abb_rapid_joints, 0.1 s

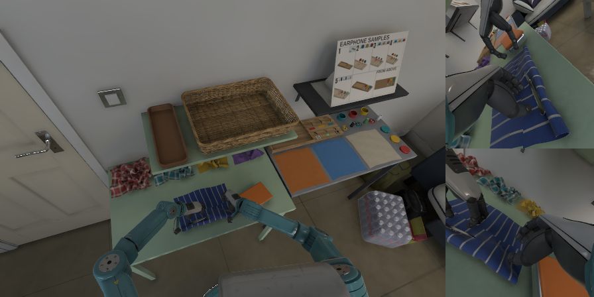R joints 35 27 -49 107 12 -69 58, 513 -93 57, 7 21 -98, 100 1 7, 36, tips 15 22 124, 21 72 125, 4 72 125. L joints 72 27 -93 74 99 -38 -45, 520 61 16, 1 -3 -100, -22 98 -3, 37, tips 15 -21 124, 21 -73 125, 4 -73 125. Torso joints 278. Base. Camera 156 110 1095, 53 -23 -81, -32 -95 6
T_ROB_R: MoveAbsJ [35.1,27.1,-48.8,107.4,11.9,-69.4,57.8], vmax, fine, tool0;
T_ROB_R: g_MoveTo 35.6;
T_ROB_R: Set_thumb [15.4,21.6,124.0];
T_ROB_R: Set_index [20.8,72.3,125.1];
T_ROB_R: Set_middle [4.1,72.1,125.3];
T_ROB_L: MoveAbsJ [72.5,27.5,-92.6,73.8,99.0,-37.6,-44.7], vmax, fine, tool0;
T_ROB_L: g_MoveTo 37.3;
T_ROB_L: Set_thumb [14.7,-20.9,123.9];
T_ROB_L: Set_index [21.3,-73.3,125.3];
T_ROB_L: Set_middle [3.7,-73.1,125.1];
Set_torso [278.3];
Set_base [0.0,0.0,0.0];

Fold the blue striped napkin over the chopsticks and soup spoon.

T_ROB_R: MoveAbsJ [35.1,27.1,-48.8,107.3,11.9,-69.4,57.8], vmax, fine, tool0;
T_ROB_R: g_MoveTo 35.5;
T_ROB_R: Set_thumb [15.6,21.4,124.0];
T_ROB_R: Set_index [20.8,72.6,125.2];
T_ROB_R: Set_middle [4.1,72.3,125.3];
T_ROB_L: MoveAbsJ [72.0,27.1,-92.4,73.0,99.2,-37.5,-45.4], vmax, fine, tool0;
T_ROB_L: g_MoveTo 37.5;
T_ROB_L: Set_thumb [14.9,-21.5,124.0];
T_ROB_L: Set_index [21.3,-73.4,125.2];
T_ROB_L: Set_middle [3.8,-73.1,125.0];
